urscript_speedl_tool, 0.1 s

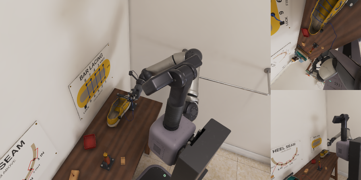R -43 822 710, -55 -28 -79, -6 95 -30, 0, tips 15 32 91, 16 43 91, 5 38 53, -8 36 47. Base. Camera 1098, 0 73 69, 100 0 0

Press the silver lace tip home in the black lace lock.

speedl(in_tool([0.025, 0.095, -0.019, 0.33, 0.69, 0.88]), a=5)
rq_move(255)
set_thumb([0.000, 0.000, 0.000])
set_index([0.000, 0.000, 0.000])
set_middle([0.000, 0.000, 0.000])
set_ring([0.000, 0.000, 0.000])
set_base([0.000, 0.000, 0.00])
